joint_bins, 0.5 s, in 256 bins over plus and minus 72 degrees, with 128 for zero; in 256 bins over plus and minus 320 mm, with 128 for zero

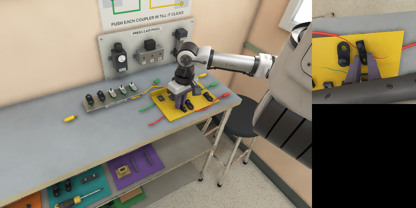R joints 67 74 -101 121 -110 89 37, 634 -23 18, -1 0 -100, -33 94 0, 15. Torso joints 687. Base. Camera 134 255 561, 68 -24 -69, -30 -95 3

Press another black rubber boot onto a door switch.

128 131 135 131 134 133 129 0 128 128 128 128
